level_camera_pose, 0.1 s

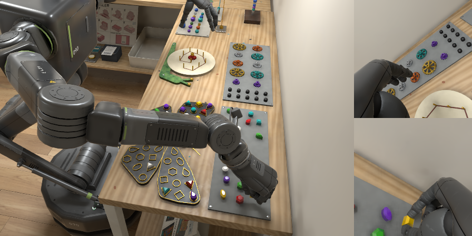R 192 643 401, 0 100 0, 95 0 -33, 4, tips 15 33 124, 16 59 125, 7 44 70, -10 40 62, -21 39 56. L 75 506 1013, 0 100 0, -98 0 20, 96, tips 15 12 123, 21 -106 124, 4 -106 125, -13 -107 122, -28 -104 102. Base. Camera 1467, 0 69 72, 100 0 0
R548661350500600500595500467004t500500500i500500500m500500500r500500500l500500500 L519627503500600500402500520096t500500500i500500500m500500500r500500500l500500500 B500500500

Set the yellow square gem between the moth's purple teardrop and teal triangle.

R539659351500600500588500453000t501507498i501494498m500500498r500500499l500500499
